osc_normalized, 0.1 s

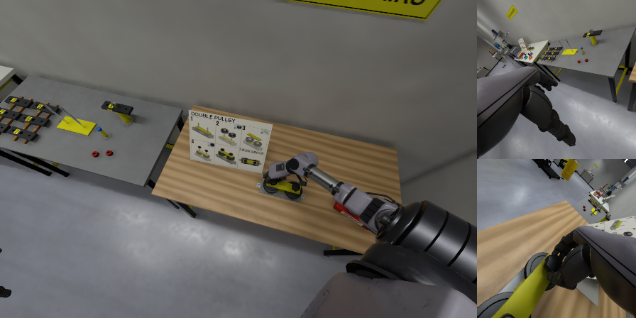R 327 -397 965, -1 0 -100, 71 70 -1, 31, tips 13 24 124, 23 71 125, 5 70 125, -11 40 58, -27 38 53. L 592 425 1312, 0 0 -100, -100 0 0, 96, tips 15 12 123, 26 -105 124, 5 -106 125, -16 -106 122, -40 -102 103. Base. Camera 205 -43 1883, 32 -30 -90, -69 -73 0

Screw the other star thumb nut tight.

[0.000, 0.000, 0.000, 0.009, 0.005, -0.282, 0.66, -0.004, -0.020, 0.007, 0.000, 0.013, 0.000, 0.000, 0.000, 0.000, 0.000, 0.000, 0.000, 0.000, 0.002, -0.006, 0.000, 0.000, 0.000, 0.000, 0.000, 0.000, -1.00, 0.000, 0.000, 0.000, 0.000, 0.000, 0.000, 0.000, 0.000, 0.000, 0.000, 0.000, 0.000, 0.000, 0.000, 0.000, 0.000, 0.000, 0.000]
